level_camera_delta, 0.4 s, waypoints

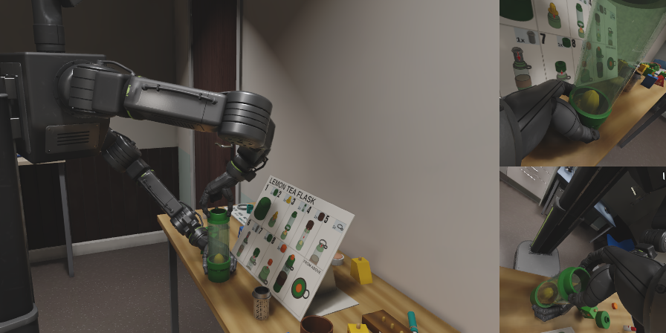R -83 391 1046, 0 100 5, -100 0 1, 41, tips 11 9 104, 20 63 105, 5 63 105, -9 36 47, -18 35 43. L -79 563 1047, 11 58 -81, -99 -1 -14, 56, tips 12 -5 105, 20 -73 105, 5 -74 105, -8 -36 47, -19 -36 43. Base. Camera 586, 0 24 97, 100 -2 0

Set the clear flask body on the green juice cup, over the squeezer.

R501502499501597499485t504532492i499485497m500485495r500500500l501499501 L500500499500500500484t503470495i498516498m499515497r500500500l500500500 B500500500
